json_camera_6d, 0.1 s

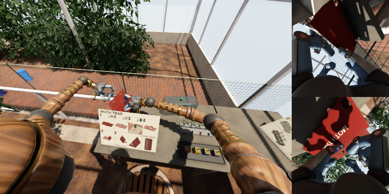R -179 58 919, -76 7 65, -47 -75 -47, 16, tips 0 -1 179, 34 0 132, 0 34 132, -34 0 132. L -299 -15 927, 83 44 35, -55 51 66, 13, tips 0 -1 178, 35 0 132, 0 -35 132, -34 0 132. Base. Camera 1630, 0 -67 -74
{"right": {"position": [-0.179, 0.058, 0.919], "rotation": [-0.453, 0.660, -0.599, -0.472, -0.748, -0.467], "gripper": 0.016, "thumb": [0.000, -0.001, 0.179], "index": [0.034, 0.000, 0.132], "middle": [0.000, 0.034, 0.132], "ring": [-0.034, 0.000, 0.132]}, "left": {"position": [-0.299, -0.015, 0.927], "rotation": [-0.113, 0.736, -0.667, -0.549, 0.513, 0.660], "gripper": 0.013, "thumb": [0.000, -0.001, 0.178], "index": [0.035, 0.000, 0.132], "middle": [0.000, -0.035, 0.132], "ring": [-0.034, 0.000, 0.132]}, "base": [0.000, 0.000, 0.000]}

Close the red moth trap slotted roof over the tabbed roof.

{"right": {"position": [-0.179, 0.058, 0.920], "rotation": [-0.453, 0.660, -0.599, -0.473, -0.748, -0.466], "gripper": 0.017, "thumb": [0.000, -0.003, 0.180], "index": [0.034, 0.000, 0.132], "middle": [0.000, 0.034, 0.133], "ring": [-0.034, 0.000, 0.132]}, "left": {"position": [-0.278, -0.010, 0.916], "rotation": [-0.120, 0.736, -0.666, -0.531, 0.520, 0.670], "gripper": 0.014, "thumb": [0.000, 0.000, 0.179], "index": [0.035, 0.000, 0.132], "middle": [0.000, -0.035, 0.132], "ring": [-0.034, 0.000, 0.132]}, "base": [0.000, 0.000, 0.000]}
